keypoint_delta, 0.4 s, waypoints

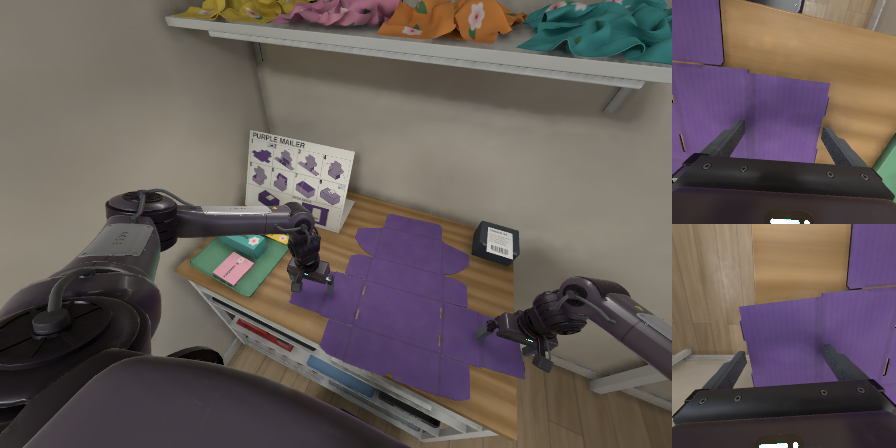R 447 713 214, -5 100 2, -95 -5 31, 110. L -75 710 385, 4 100 -1, -95 4 31, 110. Base. Camera 725, 0 74 67, 100 0 0

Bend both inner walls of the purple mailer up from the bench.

R491499504504500498495500501 L507502497499502501507498498 B500500500
